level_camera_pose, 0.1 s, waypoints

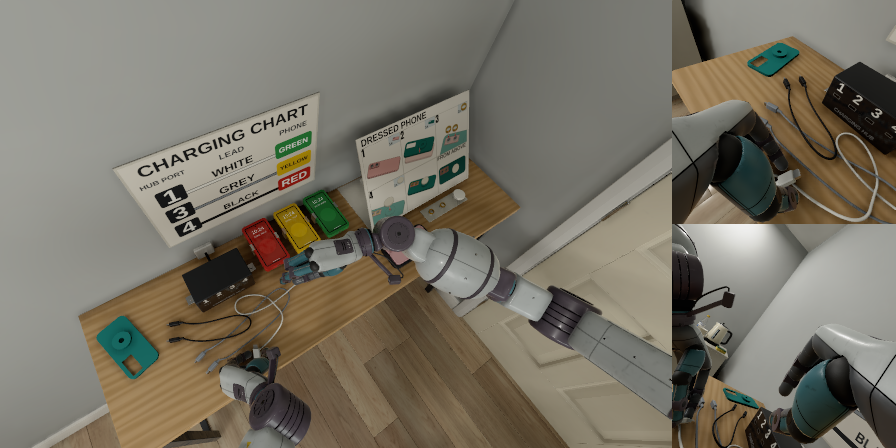R -31 756 296, -70 68 -19, -64 -73 -24, 9, tips 21 37 154, 23 78 155, 9 54 93. L -114 902 153, 16 80 58, 95 -28 11, 12, tips 21 -35 153, 23 -81 154, 9 -54 93. Base. Camera 926, 8 86 51, 100 -9 0
R492689324430568481436427476009t500500500i500500500m500500500 L471725288516580558595472511012t500500500i500500500m500500500 B500500500

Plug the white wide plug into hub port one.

R492689324430569482435428476010 L471725288516580558595472511010t500496500i500501501m500500499
